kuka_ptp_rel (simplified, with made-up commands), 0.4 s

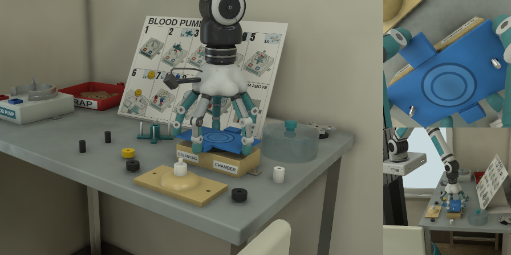R joints 20 38 106 2 35 -37, 555 -170 60, 3 1 -100, 96 28 3, 114, tips 0 -74 147, 83 -28 146, 37 49 147, -36 48 146, -78 -27 146. Torso joints 737. Base. Camera 2 -778 337, 59 75 -30, 79 -62 2

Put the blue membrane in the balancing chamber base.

PTP_REL {A1 -0.03, A2 0.84, A3 -0.13, A4 0.03, A5 -0.71, A6 -0.01}
GRIP(99.1)
